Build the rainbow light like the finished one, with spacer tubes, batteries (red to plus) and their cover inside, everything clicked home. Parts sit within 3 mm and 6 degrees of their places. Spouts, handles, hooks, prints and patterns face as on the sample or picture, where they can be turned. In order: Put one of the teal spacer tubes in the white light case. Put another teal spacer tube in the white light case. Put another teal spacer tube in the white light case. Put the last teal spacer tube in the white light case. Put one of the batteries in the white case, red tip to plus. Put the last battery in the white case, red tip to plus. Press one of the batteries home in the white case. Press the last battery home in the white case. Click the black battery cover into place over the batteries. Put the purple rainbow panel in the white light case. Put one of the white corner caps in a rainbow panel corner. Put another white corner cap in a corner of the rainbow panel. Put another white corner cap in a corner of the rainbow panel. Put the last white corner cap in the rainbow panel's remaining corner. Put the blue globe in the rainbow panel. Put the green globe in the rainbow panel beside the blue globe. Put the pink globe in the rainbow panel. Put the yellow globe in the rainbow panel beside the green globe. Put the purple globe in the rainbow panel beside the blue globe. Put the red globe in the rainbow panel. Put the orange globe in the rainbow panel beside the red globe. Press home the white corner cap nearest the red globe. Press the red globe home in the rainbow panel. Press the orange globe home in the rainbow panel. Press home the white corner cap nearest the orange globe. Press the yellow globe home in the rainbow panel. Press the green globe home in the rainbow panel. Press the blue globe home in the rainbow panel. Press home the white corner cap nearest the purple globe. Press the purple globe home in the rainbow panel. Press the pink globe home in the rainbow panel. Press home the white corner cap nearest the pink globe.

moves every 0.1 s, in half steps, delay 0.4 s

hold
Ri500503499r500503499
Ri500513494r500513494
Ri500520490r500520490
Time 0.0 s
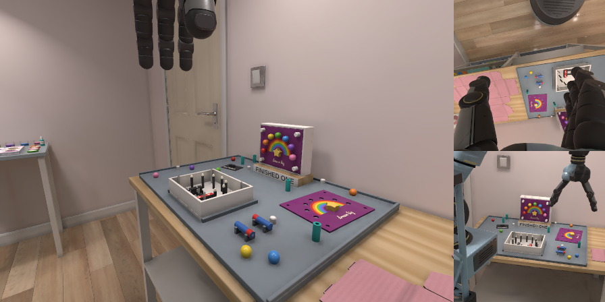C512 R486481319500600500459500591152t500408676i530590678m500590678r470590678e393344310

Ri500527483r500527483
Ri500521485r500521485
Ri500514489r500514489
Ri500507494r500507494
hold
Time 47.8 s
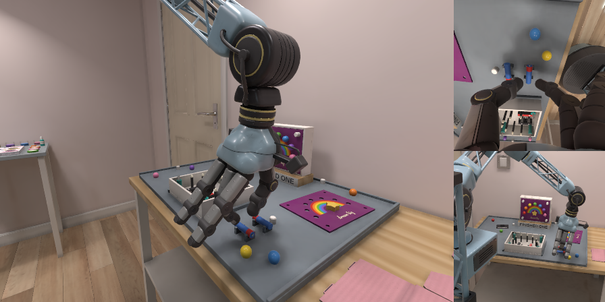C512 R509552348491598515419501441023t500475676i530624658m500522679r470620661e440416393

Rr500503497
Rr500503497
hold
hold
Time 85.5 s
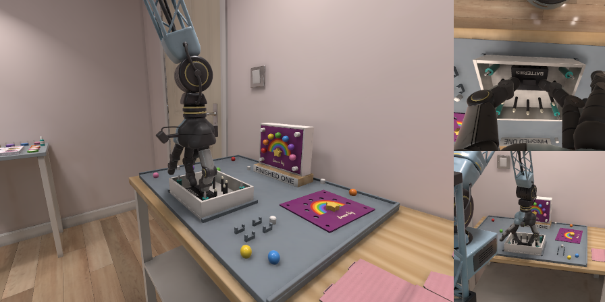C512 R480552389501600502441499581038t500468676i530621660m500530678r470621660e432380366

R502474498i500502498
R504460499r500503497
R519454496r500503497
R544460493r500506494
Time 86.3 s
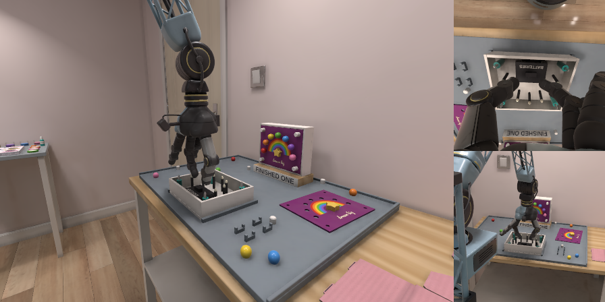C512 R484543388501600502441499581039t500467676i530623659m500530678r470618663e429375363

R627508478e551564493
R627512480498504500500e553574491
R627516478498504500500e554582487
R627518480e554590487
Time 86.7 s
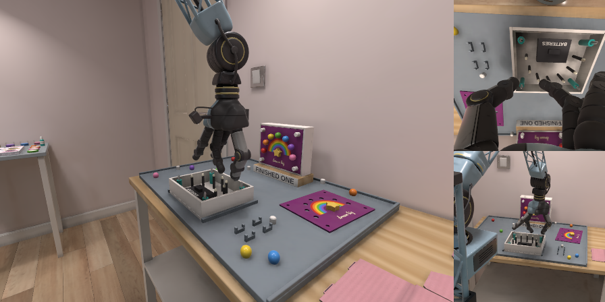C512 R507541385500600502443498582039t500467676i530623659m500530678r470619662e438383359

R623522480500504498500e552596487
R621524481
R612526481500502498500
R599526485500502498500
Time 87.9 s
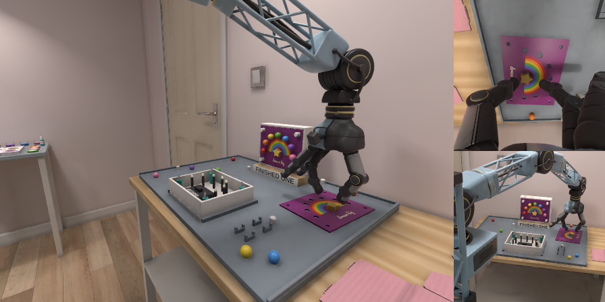C512 R565553376499600500448499585039t500467676i530622659m500530678r470619662e462438353

hold
hold
R500506500
R502514500
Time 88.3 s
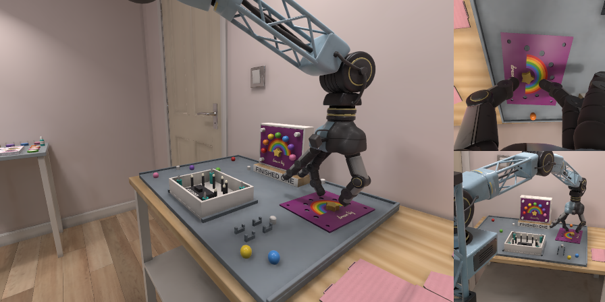C512 R566553376499600500448499585039t500467676i530622659m500530678r470619662e462439353

R502520500
R502522500
R500518500
R500516500
R500508500
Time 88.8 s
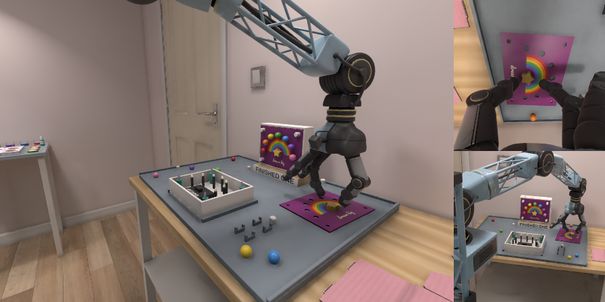C512 R566555376499600500448499585039t500467676i530622659m500530678r470619662e462441353

R500504500
hold
hold
Rt500504500i500502498m500496500
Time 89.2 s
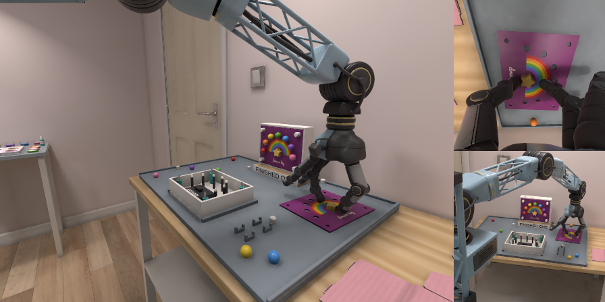C512 R566559376499600500448499585039t500468676i530622659m500530678r470619662e463444354

Rt500506500m500494500
R498502500
R498502500502500500500t500506500m500494500
Rt500506500m500494500
Rt500503500m500499500
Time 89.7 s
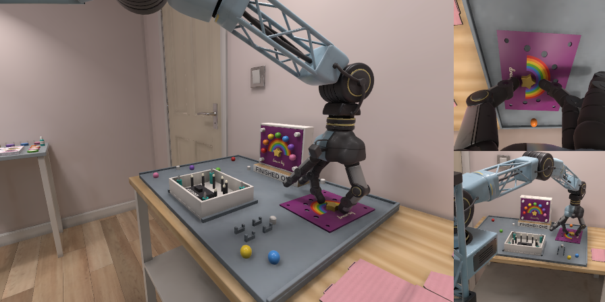C512 R566559376500600500448500585034t500470676i530622660m500527678r470619662e463444354

Rt500505498i500502498m500492497r500505496
Rt500509496i500499501m500486494r500501499
Rt500512495i500495504m500481492r500496503
Ri500492506m500482493r500493506
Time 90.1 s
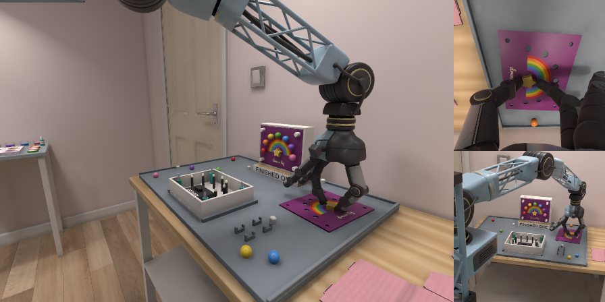C512 R566559375500600501448499585027t500473677i530621660m500524679r470619662e463443353

Ri500492506r500494505
Ri500492506r500496503
Ri500492505r500496503
R500498500
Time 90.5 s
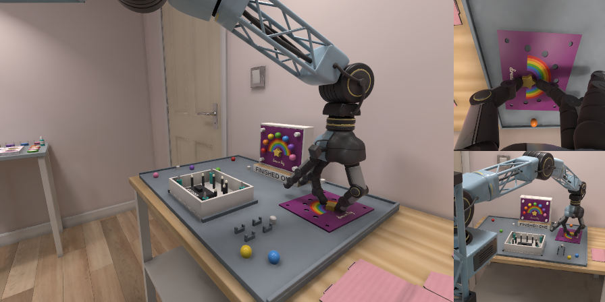C512 R566559376500600501448499585025t500474675i530616664m500522678r470614666e463443353

R500494500
R500488500i500495502r500499501
R496474501i500494503
R485456501i500494503
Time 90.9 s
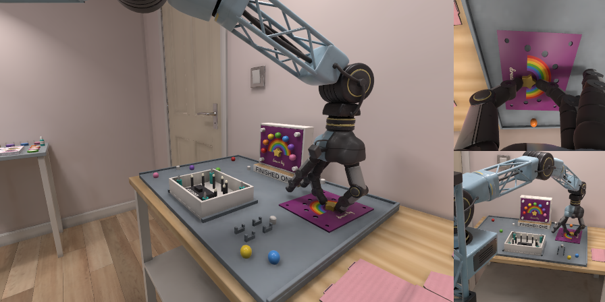C512 R566559376500600501448499585025t500474675i530606671m500522678r470609669e463443353

R468444505i500494503
R445444507
R426450511
R412454512500506502500
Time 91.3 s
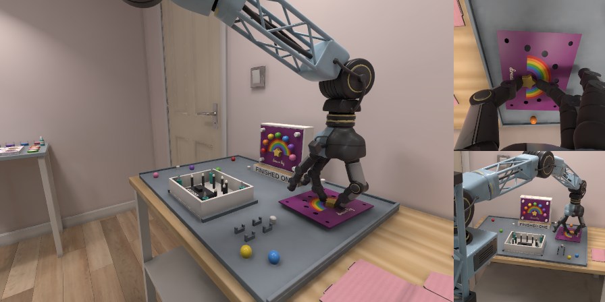C512 R565554376499600501448499585025t500474675i530600674m500522678r470607671e462438353

R399458513500512502500e451384520
R389464513500528502500
R382468515500546502500
R386474514500560502500
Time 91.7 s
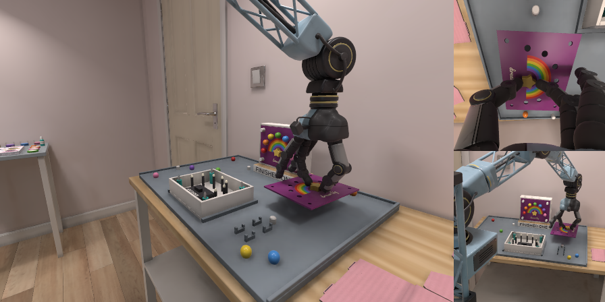C512 R551544377500600501449499586025t500474675i530596676m500522678r470607671e456414354

R397482512500566502500
R408488511500568502500
R416492510500568502500
R420494509500568502500e453462547
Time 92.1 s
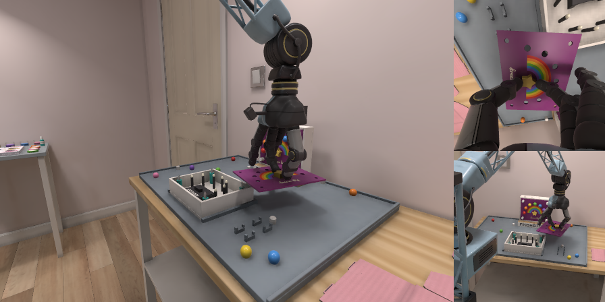C512 R528538380501600501475499597025t500474675i530596676m500522678r470607671e443392360

R424496510500568502500e453468549
R430500509500566502500
R433504508500564502500
R441508508500560502500
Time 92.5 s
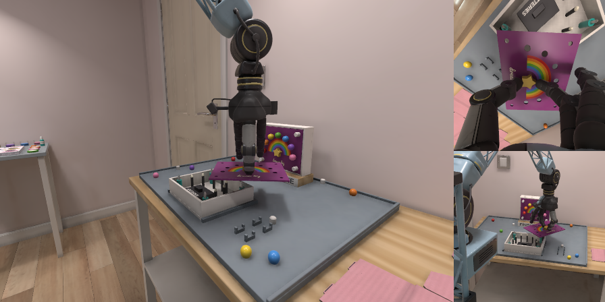C512 R510536382501600501523499597025t500474675i530596676m500522678r470607671e433382368

R449510507500552502500
R462516506500540500500
R471518502500530500500
R484518501500518502500
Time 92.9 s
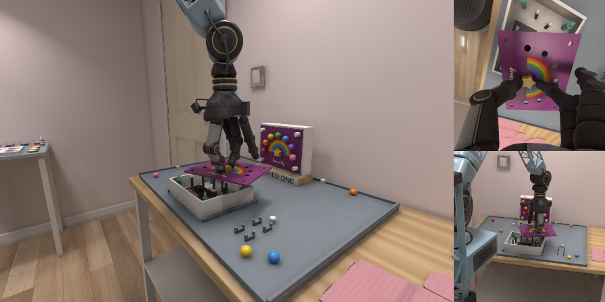C512 R497537384501600501564499577025t500474675i530596676m500522678r470606671e425377377

R492514500500508502500
R498508502
hold
hold
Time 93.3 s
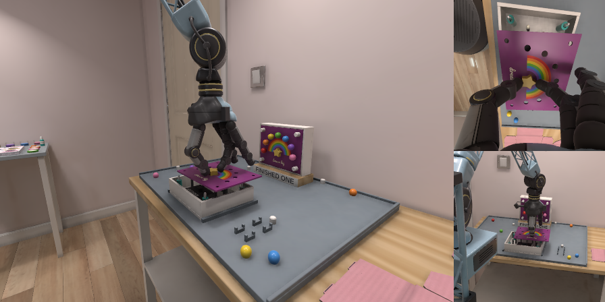C512 R490540385501600501580499560025t500474675i530596676m500522678r470606671e423378381

hold
hold
R497500503
R492502509500502500500
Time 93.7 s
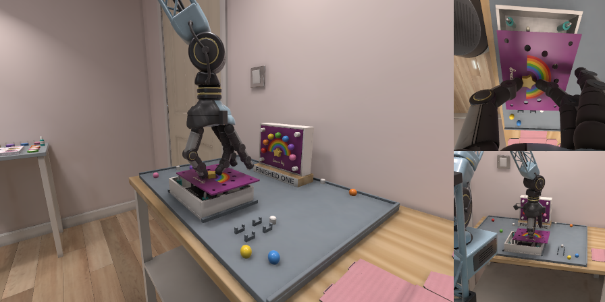C512 R490541385500600501580500559025t500474675i530596676m500522678r470606671e423378381

R486504515
R484504519498502500500
R483502521
R483502521
R486504517
R489508512500502500500
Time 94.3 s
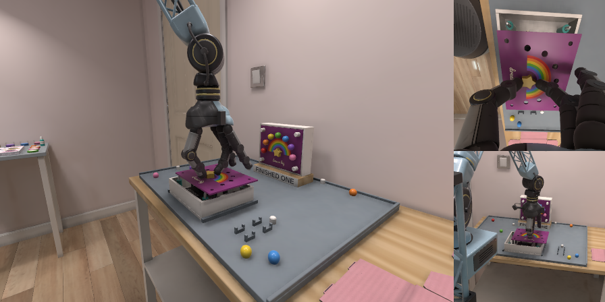C512 R488542387500600500581500559025t500474675i530596676m500522678r470606671e422378383

R494516507
R497522503
R498522500e508516510
R498518498e507512508
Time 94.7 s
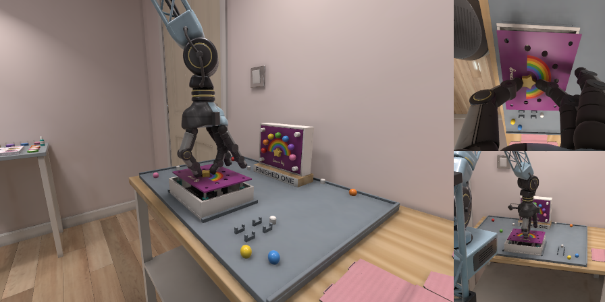C512 R485543391500600500581500558025t500474675i530596676m500522678r470607671e420379386

R500510500
hold
R500500500
hold
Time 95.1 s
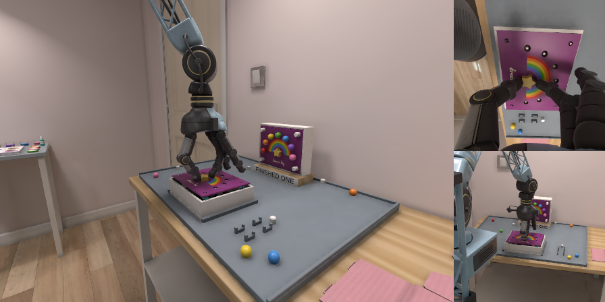C512 R484547392500600500582500558025t500474675i530596676m500522678r470606671e422381388

R500500500
hold
hold
Rt500506498i500499500m500491497r500501500
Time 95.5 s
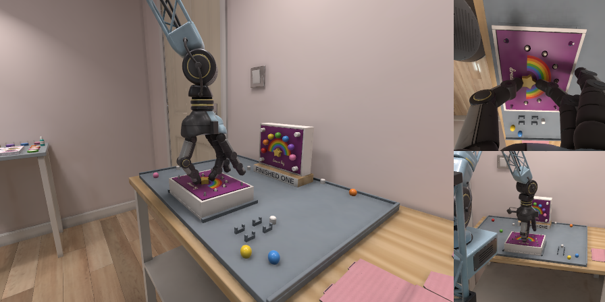C512 R484548392500600500582500558025t500474675i530596676m500522678r470606671e422382388

Rt500501500i500501500m500499500
Rt500499500i500501500m500501500
Rr500500501
Rt500499500i500499500m500500499r500500501
Rt500499500m500501500r500499501
Rt500497500m500502500
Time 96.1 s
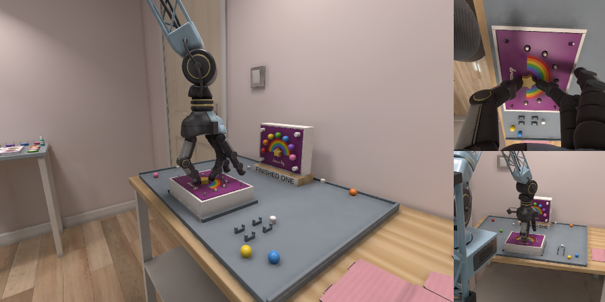C512 R484548392500600500582500558027t500474676i530597676m500524678r470606671e422382387

Rm500502500
Ri500506497m500502500r500504498
Ri500516491m500502500r500510493
R500496500i500520488r500512491
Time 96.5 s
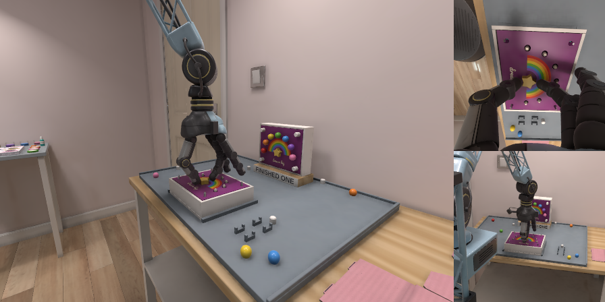C512 R484548392500600500582500558031t500471676i530596676m500526678r470606671e422382387

R500488500i500518488r500510492
R500476502i500513490r500509492
R497466503i500509493r500505496
R490466516r500505496
R480478537r500505496
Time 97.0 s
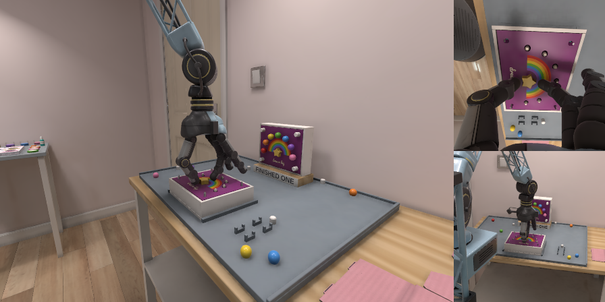C512 R484547392500600500582500558035t500470676i530613666m500528678r470616665e422381387

R470490563i500501499r500505496
R459500583500498500500
R453506596500498498500
R447510603
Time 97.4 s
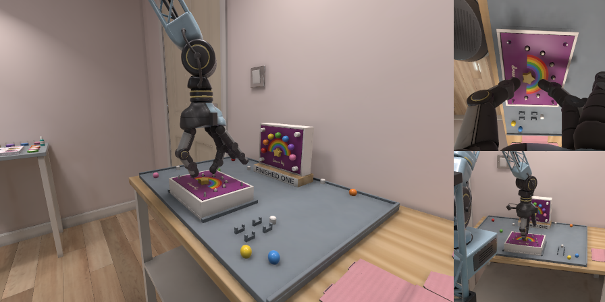C512 R483541394500600500582500558035t500470676i530624657m500528678r470621660e417377388

R446514609e452514561
R445516611502500498500e452518561
R446518609e452520559
R446518609e453524557
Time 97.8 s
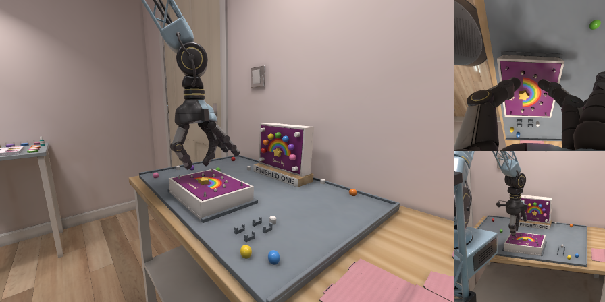C512 R475541411501600500581499558035t500470676i530625657m500528678r470624657e409378398

R446522607502498498500e455528556
R449524606
R453524594
R460522581
